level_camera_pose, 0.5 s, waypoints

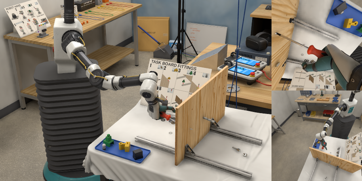R 126 950 1681, 65 44 62, -41 89 -20, 0, tips 53 16 119, 18 28 73, 5 34 69, -10 35 63, -24 37 53. Base. Camera 1853, -1 44 90, 100 3 0
R531738670565544562459589480000t500500500i500500500m500500500r500500500l500500500 B500500500

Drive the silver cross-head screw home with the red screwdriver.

R533733670575515564475597507001m501502496r501503493l502501500
